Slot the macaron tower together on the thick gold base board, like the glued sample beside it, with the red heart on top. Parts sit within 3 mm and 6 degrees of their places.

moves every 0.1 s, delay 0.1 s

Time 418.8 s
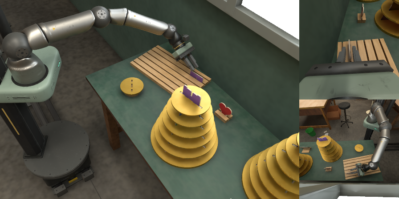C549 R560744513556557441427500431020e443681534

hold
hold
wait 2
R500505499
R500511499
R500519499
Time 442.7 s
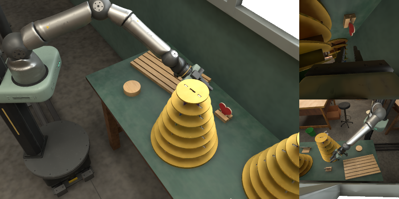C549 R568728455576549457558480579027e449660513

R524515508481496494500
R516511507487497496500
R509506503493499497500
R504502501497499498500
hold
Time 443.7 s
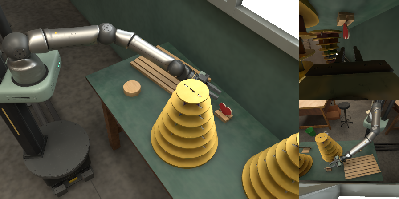C549 R580736459582528450552500585027e450692517

R500522500e500521500
R500523500e500522500
R500520500e500521500
R500513500e500515501
hold
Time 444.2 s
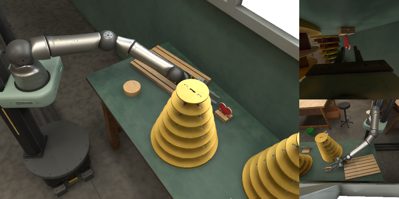C549 R580746459582528450552500585027e450703517

hold
hold
hold
hold
hold
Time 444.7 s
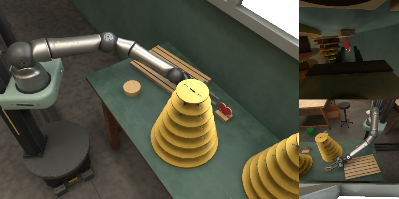C549 R580748459582528450552500585027e450705518

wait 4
R503502497
R507503495
R512505492500501500500
R514505490
R512504491
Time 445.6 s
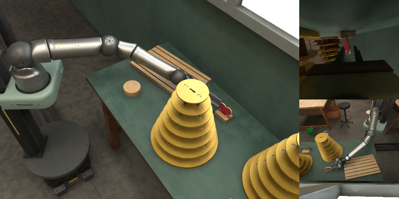C549 R584749456581528449553500585027e452705511

R509503494
hold
R501501499
hold
hold
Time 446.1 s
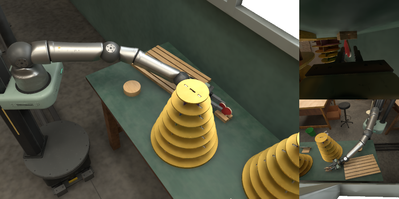C549 R587750454581528449553500585027e455707502

hold
hold
R500500500500500500473
hold
hold
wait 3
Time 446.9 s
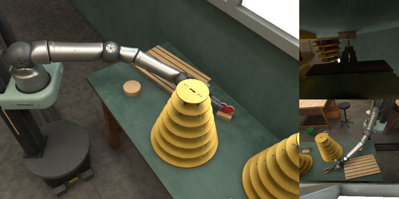C549 R587750454582528449553500585004e455707502

hold
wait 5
R500494500
R500485500
R499471500
R497460498501501500500
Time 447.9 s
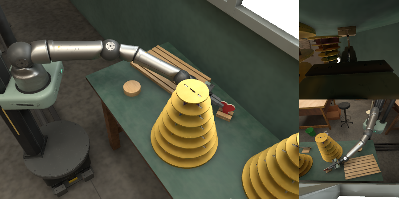C549 R587746454581528449553500585004e455704503

R493452496500502500500
R490450494500503500500
R488449493500503500500
R487449491500504500500
R485449491500504500500
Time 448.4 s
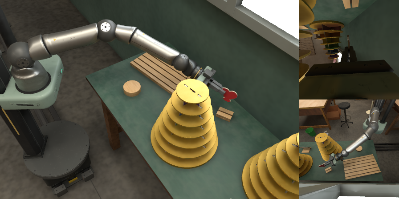C549 R582719451579528446556500583004e452683510

R484450490500505500500
R483450489500505500500
R482450489500505500500
R481451488500505500500
R480452487500505500500
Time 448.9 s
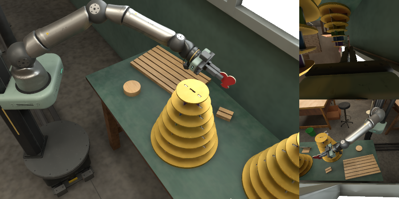C549 R572691445574527439564500577004e446659510

R478453486500505500500
R476454485500505500500
R474457483500505500500
R470460481500505500500
R465469478500505500500e477475503
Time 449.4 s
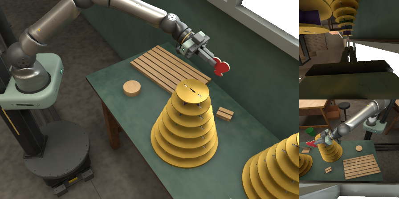C549 R559666437568527432570500571004e435639507

R461480475500505500500e478480507
R461490475500504500500e480483508
R464496476500504500500e483488509
R475502483e490495508
R486506491e496499507
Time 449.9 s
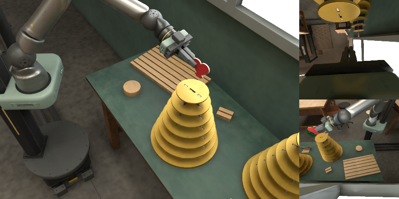C549 R538658424563527427576499566004e424628510

R494504496500501500500e499501504
Re500501501
R500500500
hold
hold
hold
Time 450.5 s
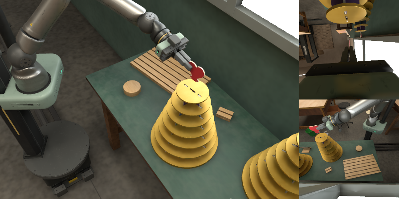C549 R536659423562528427576500565004e423628512

hold
R500505500
R500511500499500499500
R501520500
R501526500
R500522499
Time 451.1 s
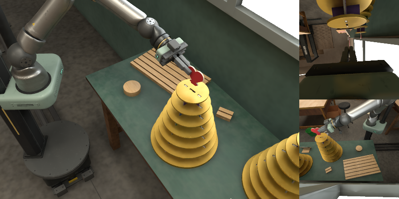C549 R536666423563526427576499565004e425632516

R500514500
R500506500
hold
hold
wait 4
R500502500
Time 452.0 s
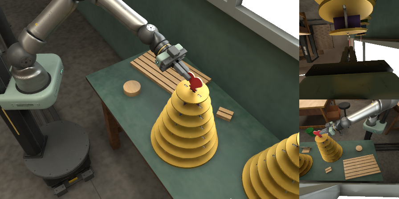C549 R536671422563526427576499565004e428638519

R500503500
R500504500
R499505500
R500505500
R500504500
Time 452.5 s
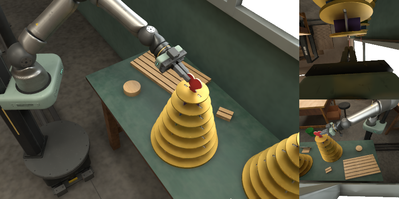C549 R536673422563526427576499565004e429639520

R500505500500500501500
R500506500
R500507500
R500506500
R501507500
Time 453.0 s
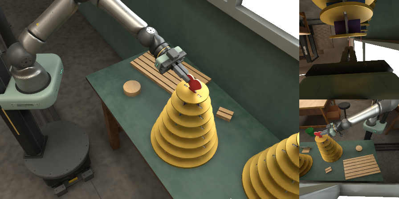C549 R536674423563526427576500565004e430641521

hold
hold
hold
R501501500500500500500
hold
hold
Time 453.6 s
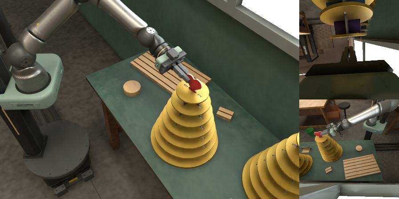C549 R536674423563525426576500565004e430642522

R500501499
R500500500500500500500
hold
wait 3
R500500500500500500540
hold
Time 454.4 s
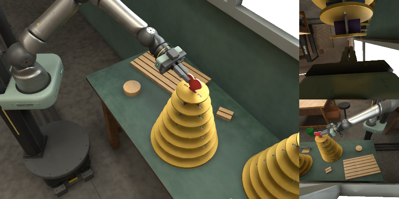C549 R536674423563525426576500565004e430642522

hold
hold
R499501502
R495503505501500501500
R489501511
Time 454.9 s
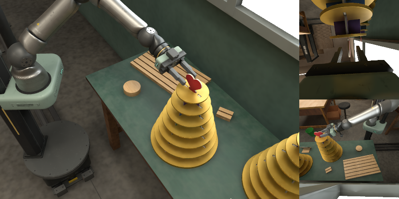C549 R535674423563525426576500565044e430642523

R482495519
R477489528
R473482531
R474479529
R478479525
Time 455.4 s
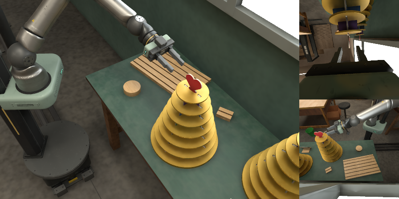C549 R524669437563526427576500565044e418636532

R483482519
R489488513
R495494506
R498498502
hold
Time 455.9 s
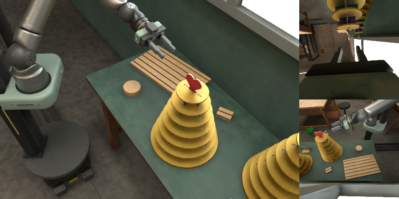C549 R517662444563526427576500565044e406628535

hold
R501500500
hold
hold
hold
hold
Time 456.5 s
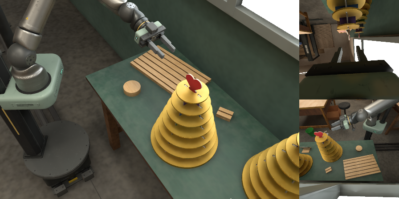C549 R517661444563526427576500565044e405628535

hold
hold
hold
hold
hold
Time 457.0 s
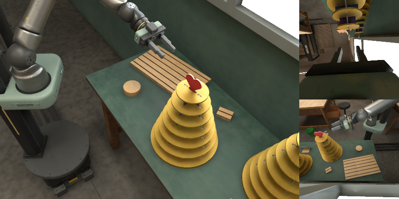C549 R517661444563526427576500565044e405628535

done
